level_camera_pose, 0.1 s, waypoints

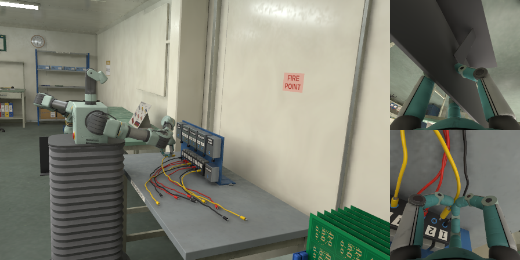R -148 580 2117, 4 100 2, -47 0 88, 2, tips 0 -12 132, 6 6 132, -5 5 133. L -938 599 2451, -12 97 23, 41 25 -88, 0, tips 0 7 146, 5 -6 146, -4 -6 145. Base. Camera 650, 1 18 98, 100 -6 0
R463645779504600502453500588002t500500500i500500500m500500500 L265650863488597523541525412000t500500500i500500500m500500500 B500500500

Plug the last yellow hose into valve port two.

R471652784505600503452500588000t500507495i492493493m510492490 L265649862489597523542526413058t500463468i461526451m538526454 B500501500
